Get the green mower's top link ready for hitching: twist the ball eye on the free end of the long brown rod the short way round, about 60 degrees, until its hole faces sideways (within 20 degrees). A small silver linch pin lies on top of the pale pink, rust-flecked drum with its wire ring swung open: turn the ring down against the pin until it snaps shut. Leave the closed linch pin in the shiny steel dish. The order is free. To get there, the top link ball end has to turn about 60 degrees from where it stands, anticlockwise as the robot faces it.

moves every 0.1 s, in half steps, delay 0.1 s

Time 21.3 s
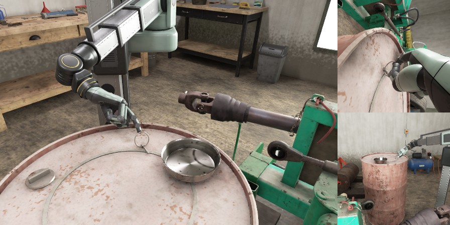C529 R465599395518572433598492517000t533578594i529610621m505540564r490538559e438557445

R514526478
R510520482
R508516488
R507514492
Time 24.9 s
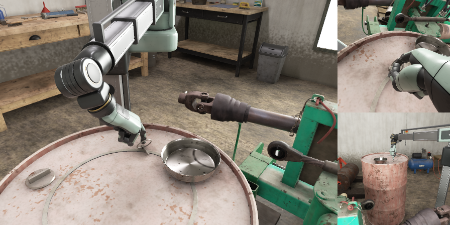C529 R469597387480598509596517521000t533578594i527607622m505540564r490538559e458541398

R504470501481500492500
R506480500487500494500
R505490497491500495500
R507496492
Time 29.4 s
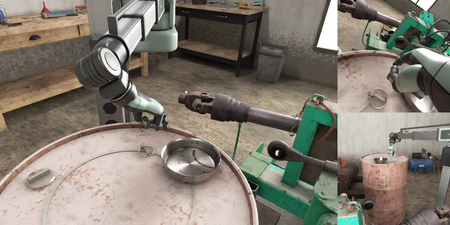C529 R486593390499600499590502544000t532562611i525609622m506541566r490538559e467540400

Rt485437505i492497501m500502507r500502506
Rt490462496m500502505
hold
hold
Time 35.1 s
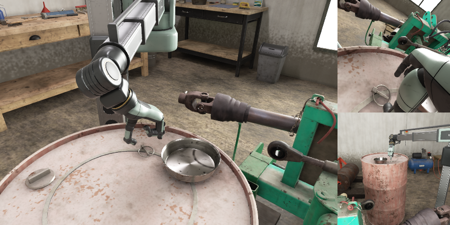C529 R486599390499600499588501547035t515513610i515584618m506543574r490540566e467545399

R499526502i500496493
R500524503t500502498i500500499
R502524501t500500499i500499497
R502524501
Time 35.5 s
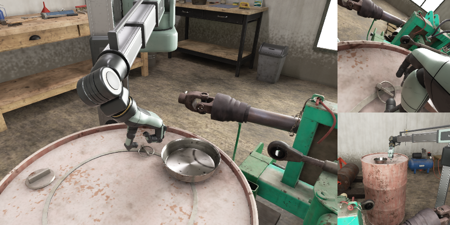C529 R485604390499600499587501549030t516516607i515580611m506543574r490540566e467549398

R502524501t500499500
R502522501
R502518501
R502514501
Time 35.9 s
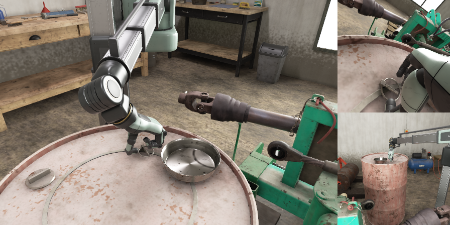C529 R485608390499600499587501549030t516515607i516579608m506543574r490540566e467553398

R502510501
R502508501
R502506501
hold
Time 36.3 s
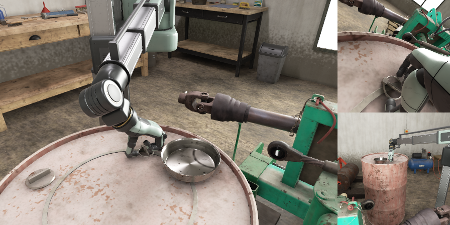C529 R485610389499600499587501549030t516515607i516579607m506543574r490540566e466555398

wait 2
Rt500503499i500496500
Rt500505499i500495500
hold
R502500501t501504500i501496501
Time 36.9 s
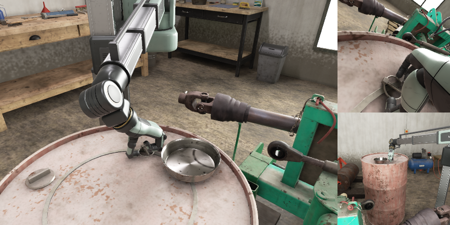C529 R485610390499600499587501549025t516519606i516575607m506543574r490540566e466555398

Rt500501500i500499500
Rt500503499i500497499m500500497r500501498
R502498501r500500497
R502492501t500504499i500496499m500500497r500500497
R503484503t500503500m500500497r500500497
R503476503m500500497r500500497
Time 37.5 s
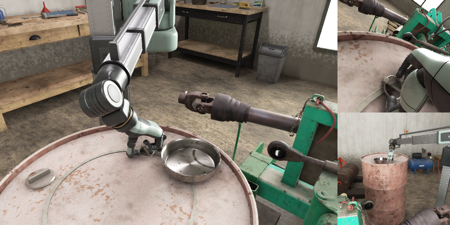C529 R485610389499600499587501549024t516520606i516575607m506544571r490540563e467554398

R503464503m500500497r500500497
R502452501
R503438500m500500497r500501498
R507430498
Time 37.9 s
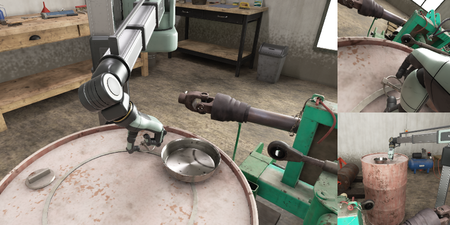C529 R485604390499600499587501549024t516520607i516574607m506544567r490540560e467548398

R521432491502504501500
R542442478499510502500
R564462465500518500500
R583478455500522500500
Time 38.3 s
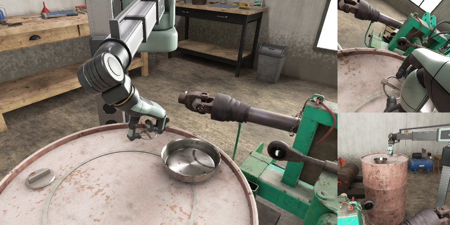C529 R489593387498600499589502546024t516520607i516574607m506544565r490541558e471539397

R593490450500524500500
R597496449500524500500
R590498453500522500500
R576500460500520500500
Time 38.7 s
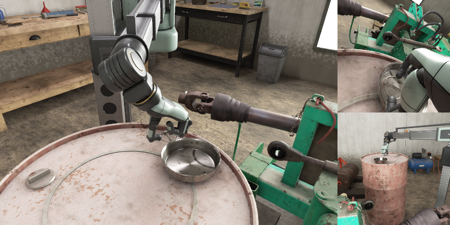C529 R505591379498600500594502533024t516520607i516574607m506544565r490541558e483538391

R556506472498516499500
R533514483
R515518495
hold
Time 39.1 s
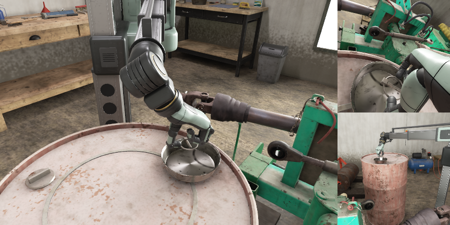C529 R514593374498600500597502525024t516520607i516574607m506544565r490541558e489540389

hold
hold
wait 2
R502508501
R503520503
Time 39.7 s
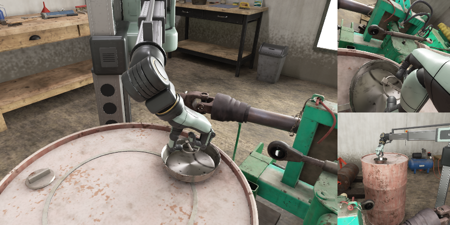C529 R514594374499600500597501525024t516520607i516574607m506544565r490541558e489541389

R502532504
R502536504
R502536504
R503534503
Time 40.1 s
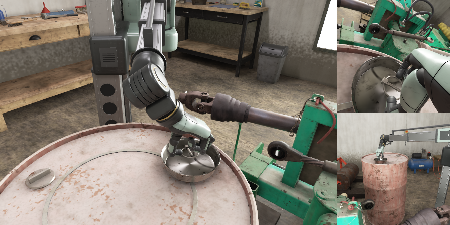C529 R514600374499600499597501525024t516520607i516574607m506544565r490541558e489547389

R503528503
R502522501
R502516501
R502512501
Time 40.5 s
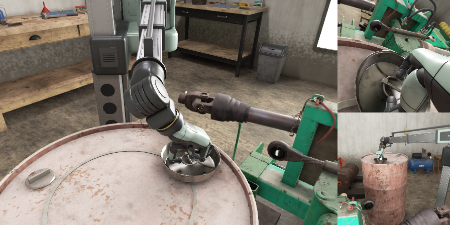C529 R514605374499600500597501525024t516520607i516574607m506544565r490541558e489551389

hold
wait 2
Rt500502500i500498500
Rt501500500i500499500
R502496501t500499500i500501500
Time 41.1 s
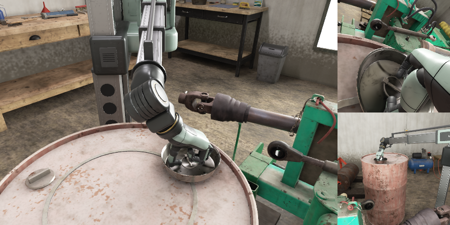C529 R514606374499600500597501525024t516520607i516574607m506544565r490541558e489552389

Rt499499500
Rt498498500i500502500
Rt500497501i500503500m500500502r500500502
R503498503t500496502i499504502m500500505r500499504
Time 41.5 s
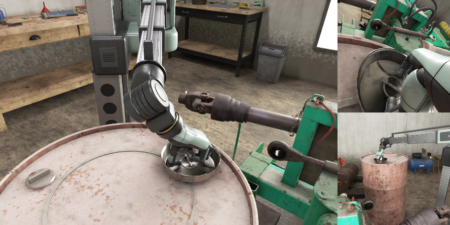C529 R514606374499600500597501525027t515518607i516576607m506544565r490541558e489551389

Rm500500506r500499505
Rm500500506r500499505
hold
R502498501
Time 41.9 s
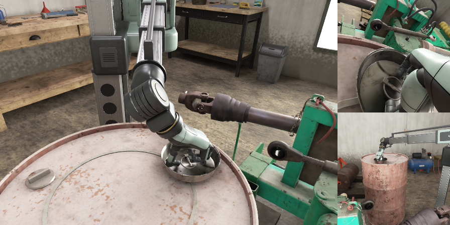C529 R514606374499600499597501525031t515514609i516579609m506543573r490540564e489551389

R502494501
R502488501
R502482501
R502470501
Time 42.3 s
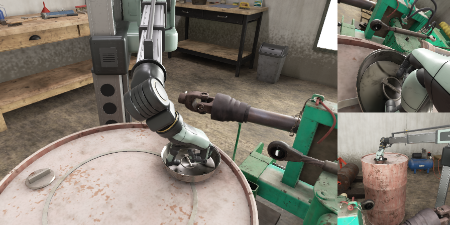C529 R514605374499600499597501525032t515514609i516579609m506543573r490540565e489550389

R502454501m500500501r500500501
R502434501
R503414503
R503402503
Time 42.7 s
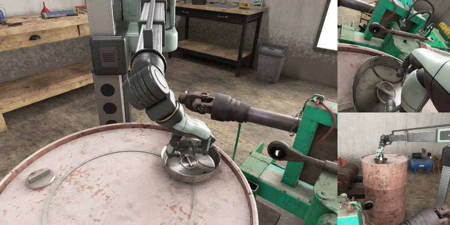C529 R514595374499600499597501525032t515514609i516579609m506543574r490540566e489542389

R503398503
R502404501
R502418501
R502442501
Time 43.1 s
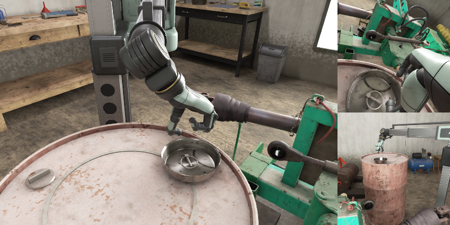C529 R514579374499600499597501525032t515514609i516579609m506543574r490540566e489527390

R502468501
hold
hold
hold
